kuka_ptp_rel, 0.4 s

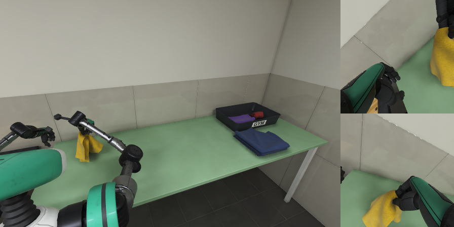R joints 97 23 -54 87 39 -92 67, 677 -65 226, 21 19 -96, 95 -28 15, 0, tips 14 41 125, 22 54 127, 4 43 122, -12 47 121, -27 49 109. L joints 103 37 -68 87 57 -74 39, 691 123 190, 18 -2 -98, -97 15 -18, 31, tips 15 -24 124, 21 -70 126, 4 -70 125, -13 -70 121, -27 -72 109. Torso joints 143. Base. Camera -279 -287 774, 84 -30 -45, -34 -94 1

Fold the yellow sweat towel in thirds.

R: PTP_REL {A1 2.56, A2 4.96, A3 2.75, A4 7.74, A5 5.58, A6 -5.60, A7 -8.73}
